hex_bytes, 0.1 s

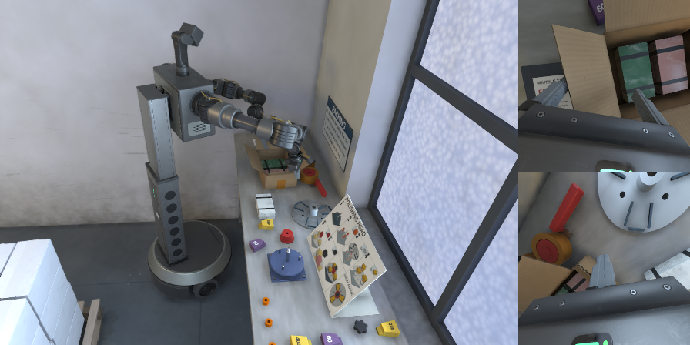R 249 1048 1480, 20 98 10, -37 17 -91, 0. L 103 1052 1830, 41 91 -9, -22 0 -98, 110. Base. Camera 1186, 3 57 82, 100 -4 0

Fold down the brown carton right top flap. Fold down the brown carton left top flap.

7B876C79B800800800FFF8418707AA804812804000800800800
